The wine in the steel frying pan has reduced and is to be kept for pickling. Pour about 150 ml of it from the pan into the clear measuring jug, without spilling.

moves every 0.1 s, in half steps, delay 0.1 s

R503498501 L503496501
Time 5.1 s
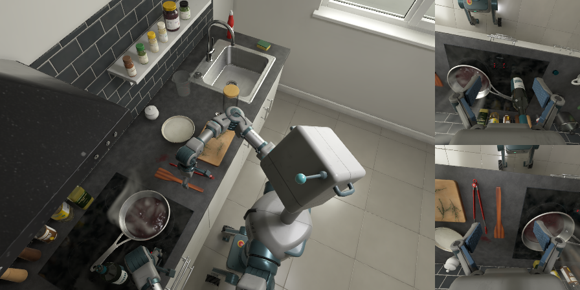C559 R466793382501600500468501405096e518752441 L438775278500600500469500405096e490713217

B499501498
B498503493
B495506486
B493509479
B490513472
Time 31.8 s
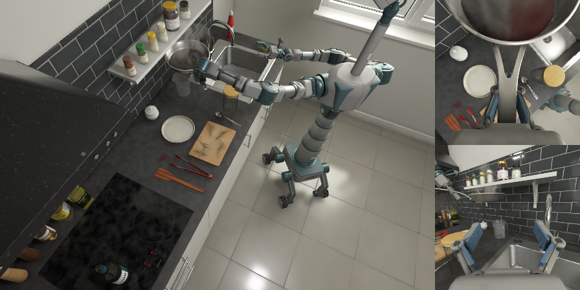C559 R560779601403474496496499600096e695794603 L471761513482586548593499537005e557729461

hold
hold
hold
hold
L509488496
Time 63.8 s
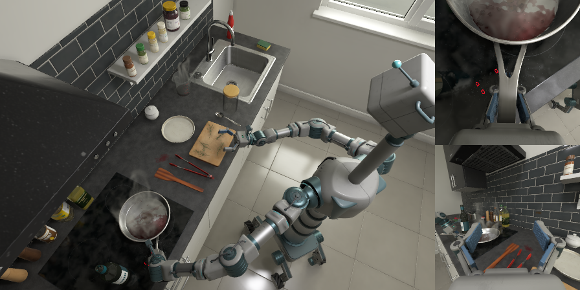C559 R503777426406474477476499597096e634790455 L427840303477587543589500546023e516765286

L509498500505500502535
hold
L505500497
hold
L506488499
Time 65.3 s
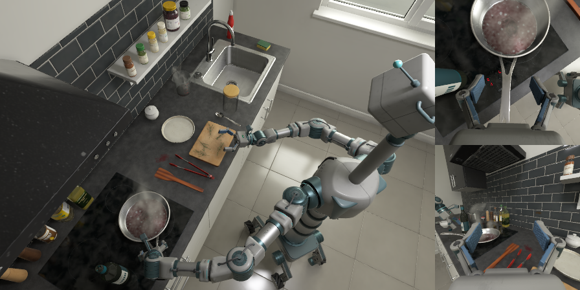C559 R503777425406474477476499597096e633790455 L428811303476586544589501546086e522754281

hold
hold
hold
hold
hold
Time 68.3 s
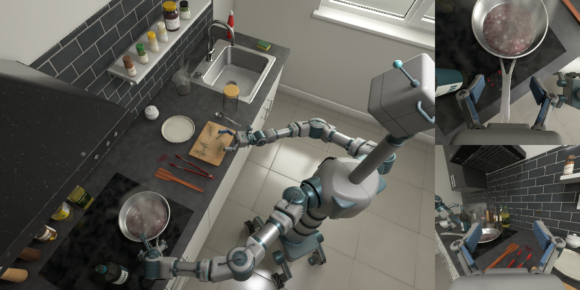C559 R503777425406474477476499597096e633790455 L428810303477586545589500546086e522754281

hold
hold
hold
hold
hold
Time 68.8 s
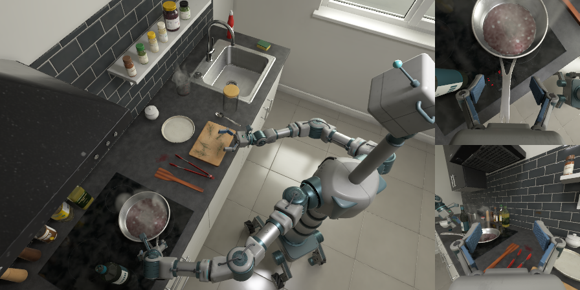C559 R503777425406474477476499597096e633790455 L428810303477586545589500546086e522754281

hold
hold
hold
hold
hold
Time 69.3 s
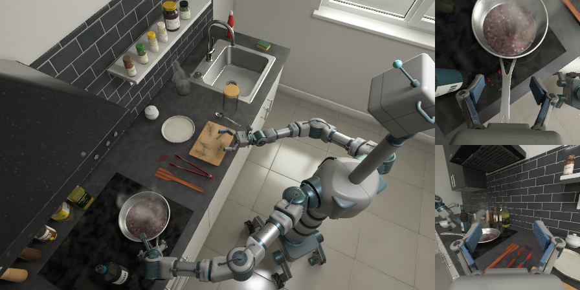C559 R503777425406474477476499597096e633790455 L428810303477586545589500546086e522754281

hold
hold
hold
hold
hold
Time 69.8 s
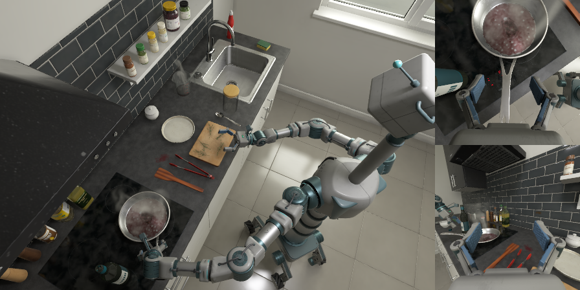C559 R503777425406474477476499597096e633790455 L428810303477586545589500546086e522754281

hold
hold
hold
hold
hold
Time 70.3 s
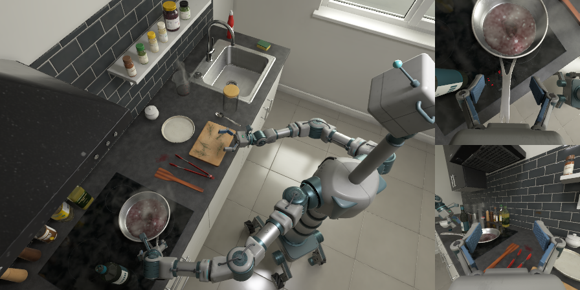C559 R503777425406474477476499597096e633790455 L428810303477586545589500546086e522754281

hold
hold
hold
hold
hold
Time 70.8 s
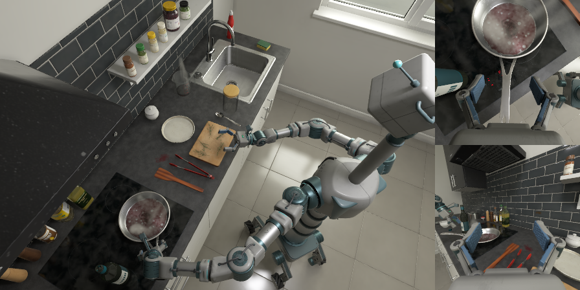C559 R503777425406474477476499597096e633790455 L428810303477586545589500546086e522754281

hold
hold
hold
hold
hold
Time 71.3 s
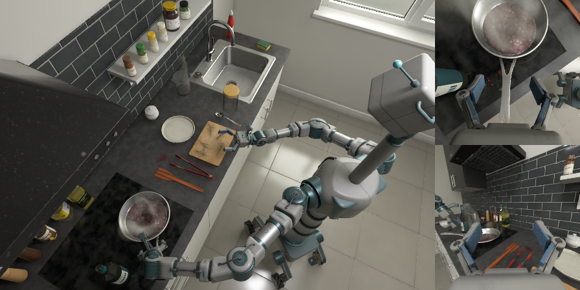C559 R503777425406474477476499597096e633790455 L428810303477586545589500546086e522754281

hold
hold
hold
hold
hold
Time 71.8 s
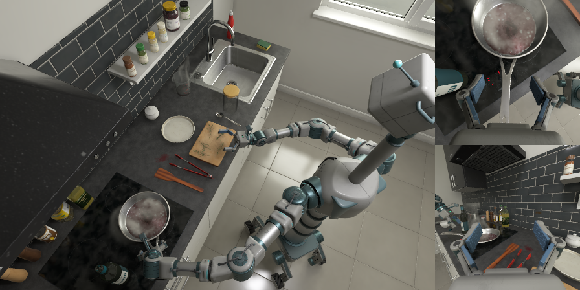C559 R503777425406474477476499597096e633790455 L428810303477586545589500546086e522754281

hold
hold
hold
hold
hold
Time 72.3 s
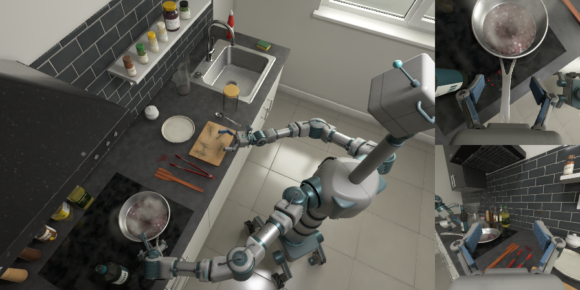C559 R503777425406474477476499597096e633790455 L428810303477586545589500546086e522754281

done
